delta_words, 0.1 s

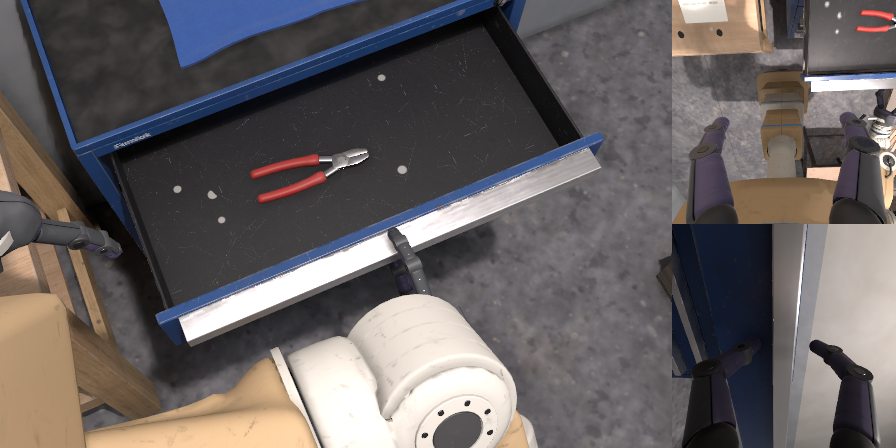R 53 952 369, -40 0 92, 0 -100 1, 57, tips 0 -36 146, 0 38 146. L -298 686 241, 0 100 0, 92 0 40, 126, tips 0 75 146, 0 -74 147. Camera 1868, -2 92 39, 100 2 0

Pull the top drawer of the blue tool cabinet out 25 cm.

R right 9 near 24 tipaway 0 close 2t500500500i500498500 L right 0 tipaway 0
